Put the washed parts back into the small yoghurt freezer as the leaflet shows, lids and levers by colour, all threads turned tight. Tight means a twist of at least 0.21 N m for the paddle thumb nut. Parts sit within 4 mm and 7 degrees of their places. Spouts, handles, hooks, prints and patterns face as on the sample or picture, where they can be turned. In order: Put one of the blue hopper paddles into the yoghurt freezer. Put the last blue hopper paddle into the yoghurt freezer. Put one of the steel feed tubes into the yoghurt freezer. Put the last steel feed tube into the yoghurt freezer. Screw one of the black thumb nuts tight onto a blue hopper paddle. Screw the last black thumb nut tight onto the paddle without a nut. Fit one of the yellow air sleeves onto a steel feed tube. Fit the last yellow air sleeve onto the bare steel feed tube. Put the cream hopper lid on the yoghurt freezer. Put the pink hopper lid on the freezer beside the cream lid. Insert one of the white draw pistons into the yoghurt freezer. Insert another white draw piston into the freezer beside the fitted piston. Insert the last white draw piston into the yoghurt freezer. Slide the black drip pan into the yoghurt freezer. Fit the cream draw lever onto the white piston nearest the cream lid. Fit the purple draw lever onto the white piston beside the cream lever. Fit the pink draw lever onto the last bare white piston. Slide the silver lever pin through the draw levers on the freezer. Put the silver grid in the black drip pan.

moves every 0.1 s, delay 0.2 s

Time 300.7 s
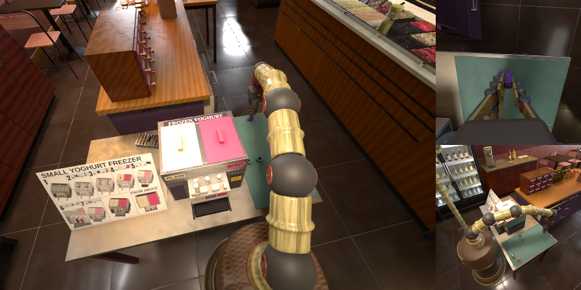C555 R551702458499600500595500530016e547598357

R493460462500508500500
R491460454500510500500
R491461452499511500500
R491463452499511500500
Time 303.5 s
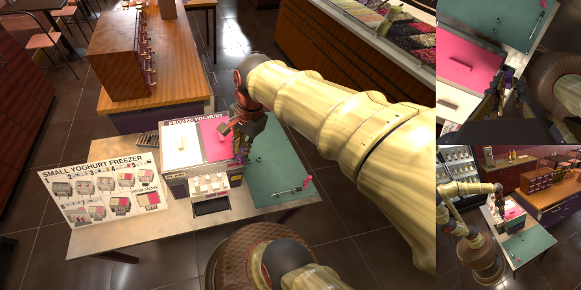C554 R515627333500600502560501420016e552532237

R467529462500519501500
R468532465500519502500
R470532471499518502500
R477527486499514501500
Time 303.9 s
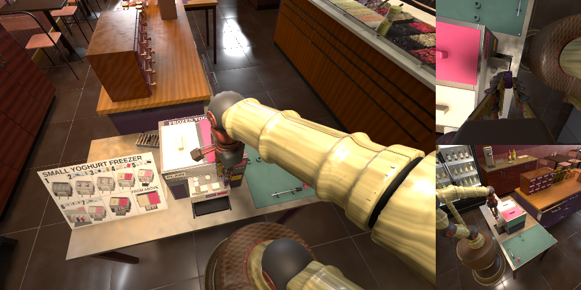C554 R501639317501600502538501407016e558534238

R485518501499508501500
R493509506
R499503503500501501500
hold
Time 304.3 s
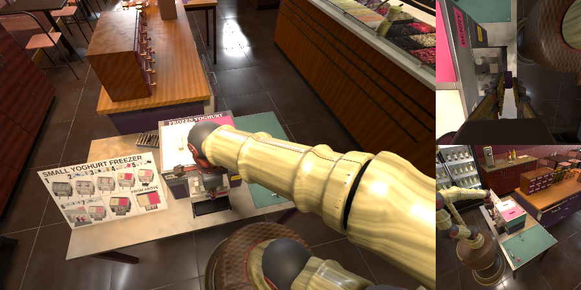C554 R493649313500600500522500402016e555534244

hold
hold
R500499500
hold
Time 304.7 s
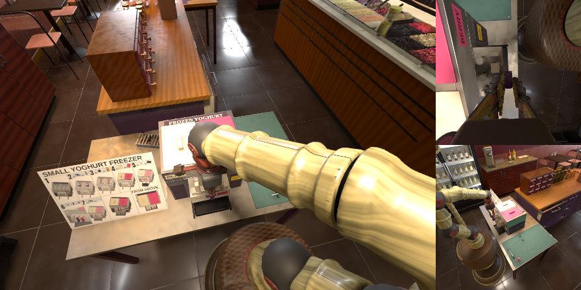C554 R493649313499600501521501402016e556534244

R502499500
R502499500
hold
hold
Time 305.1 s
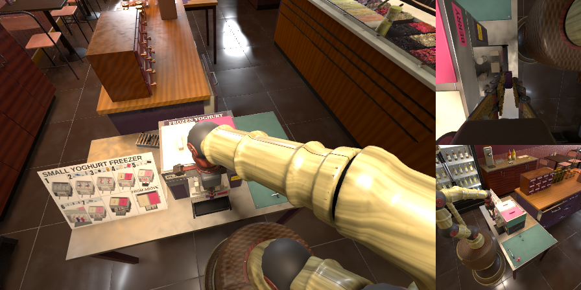C554 R493649314500600500521501402016e555534244

R501499501
R500499502
R499500503499501500500
R499500503
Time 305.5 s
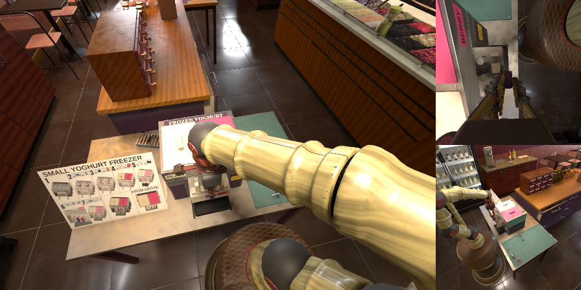C554 R492650314500600500521501402016e555534244

R500499503
hold
R502498501
hold
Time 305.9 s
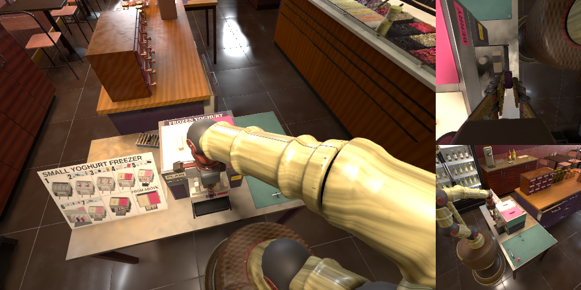C554 R492650315500600499521499402016e553533246

R502499501
R501499502
R500499503
R500499504
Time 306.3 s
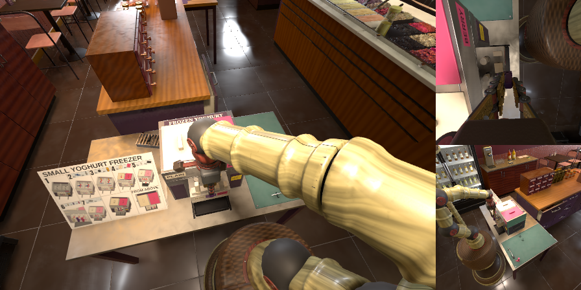C554 R492650316500600500521500402016e553533246

R500499504
R500499504
R500500504
R500500505
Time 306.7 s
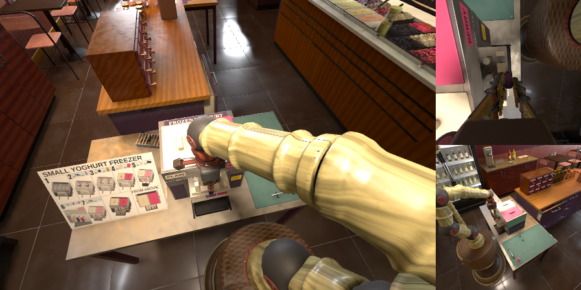C554 R491650318500600499521500402016e551533248

R500500505
R500499504
R500499503
R501500502
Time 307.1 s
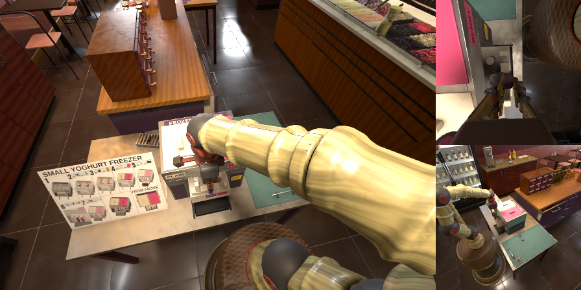C554 R491651320500600499521500402016e550533249

R501500502
hold
hold
hold
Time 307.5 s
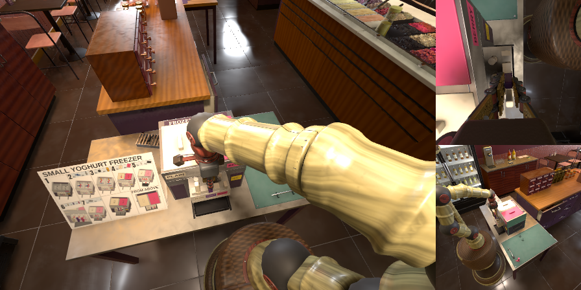C554 R491651321500600500521500402016e549533250

hold
hold
R502499498
R502498498
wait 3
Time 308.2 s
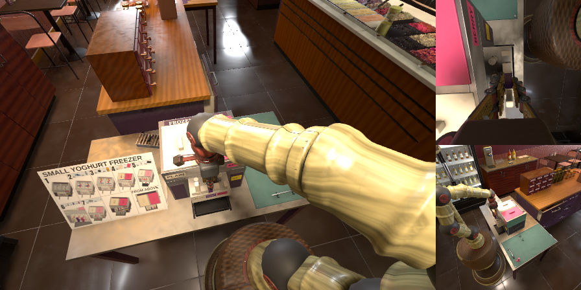C554 R491651321500600500521500402016e550533250

R501499499500500500510
hold
hold
hold
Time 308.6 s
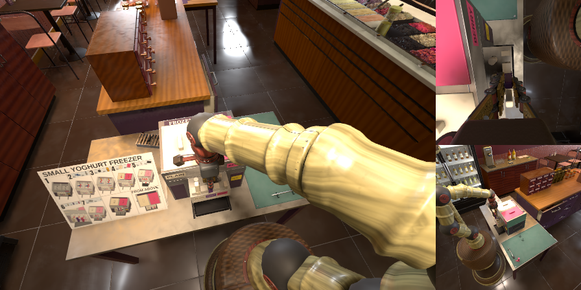C554 R491651321500600500521500402016e549533250

hold
hold
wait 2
R502485500500500500504
R504473500500501500500
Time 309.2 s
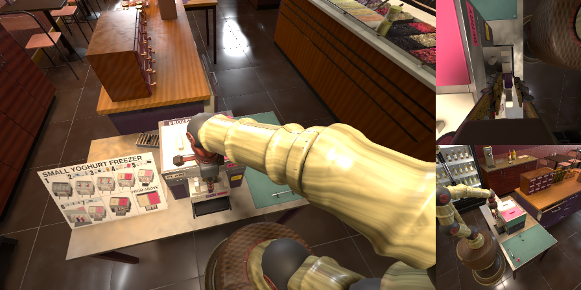C554 R491651321500600500521500402026e549533250

R519471504501507501500
R536482507500513500500
R551494511500516500500
R556502513500516500500
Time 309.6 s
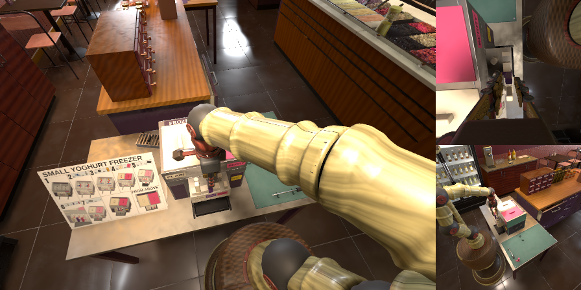C554 R496643322499600500515500401026e553533243

R559508513500515499500
R559511512500513499500
R559515512501511498500
R558518511501509498500
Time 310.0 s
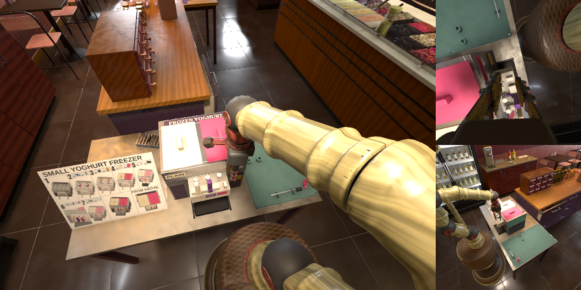C554 R517644328498600500494499400030e549533238

R557521511501507498500
R556523511500505499500
R556525510500503499500
R555526510501502498500e495504529
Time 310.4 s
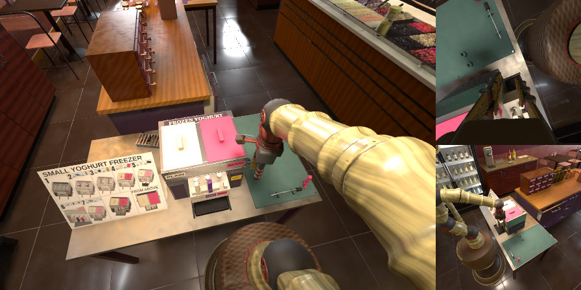C554 R539652333498600500482500402030e543533243

R555526511501502498500
R554525513
R554525514
R554526514
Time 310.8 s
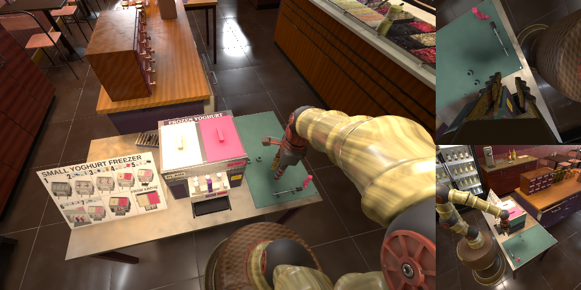C554 R561661338498600500478500402030e542533256

R554527513
R553527514501501498500
R553528513
R552528513
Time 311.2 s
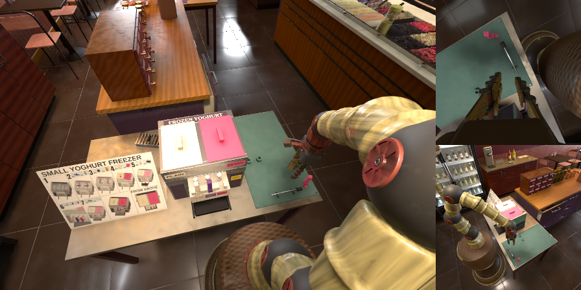C554 R582672343498600500478500402030e550536273

R550528513
R545529512
R532528507
R517524503
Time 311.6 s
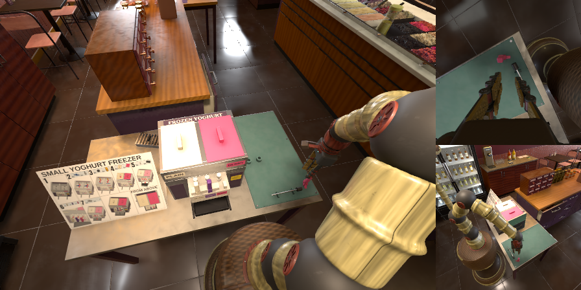C554 R602683349499600501477500403030e563542287

R505514500501500499500
hold
hold
hold
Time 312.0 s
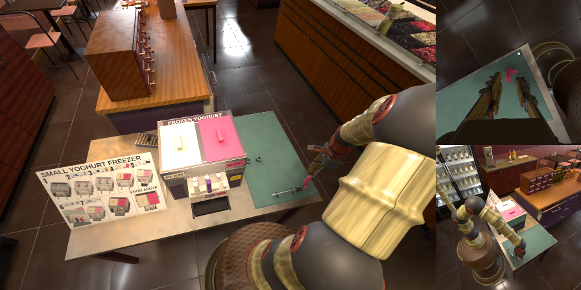C555 R608692351499600501477501403030e567546292

hold
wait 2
R498499500
hold
hold
